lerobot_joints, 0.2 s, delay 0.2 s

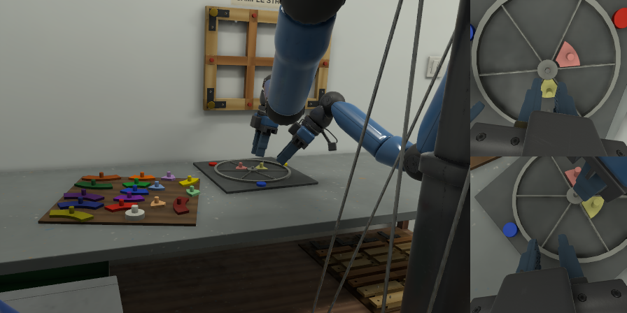R joints -16 9 106 25 -87 -39, 530 12 81, 30 53 -80, 87 -50 0, 28. L joints -21 44 57 -11 -105 111, 635 47 77, -1 20 -98, 100 5 0, 21. Torso joints 676. Base. Camera -577 595 409, 90 -35 -26, -35 -94 4
{"right_j1.pos": -16.1, "right_j2.pos": 9.2, "right_j3.pos": 105.8, "right_j4.pos": 25.0, "right_j5.pos": -86.8, "right_j6.pos": -39.0, "right_grip.pos": 30, "left_j1.pos": -21.0, "left_j2.pos": 43.6, "left_j3.pos": 57.1, "left_j4.pos": -11.2, "left_j5.pos": -105.2, "left_j6.pos": 111.4, "left_grip.pos": 23, "t1.pos": 675.8, "forward.pos": 0.0, "left.pos": 0.0, "turn_left.pos": 0.0}

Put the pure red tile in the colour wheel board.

{"right_j1.pos": -16.1, "right_j2.pos": 9.2, "right_j3.pos": 105.8, "right_j4.pos": 25.0, "right_j5.pos": -86.8, "right_j6.pos": -39.0, "right_grip.pos": 30, "left_j1.pos": -15.3, "left_j2.pos": 31.2, "left_j3.pos": 79.4, "left_j4.pos": -12.8, "left_j5.pos": -111.2, "left_j6.pos": 90.2, "left_grip.pos": 32, "t1.pos": 675.8, "forward.pos": 0.0, "left.pos": 0.0, "turn_left.pos": 0.0}
